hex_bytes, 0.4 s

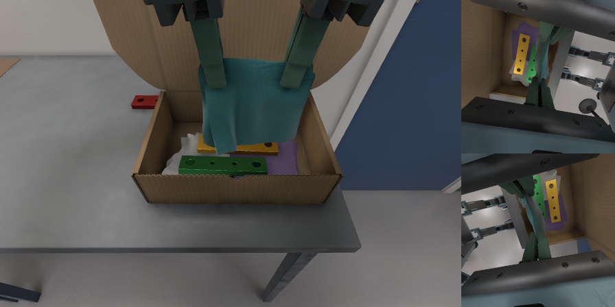R 68 135 232, -15 99 1, 1 -1 100, 4. L -17 135 232, 14 99 1, -2 1 -100, 4. Base. Head 0 50. Camera 349, 0 77 64, 100 0 0

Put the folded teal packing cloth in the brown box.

800800800800800800FFF800800800800800800FFF7E073C800800800
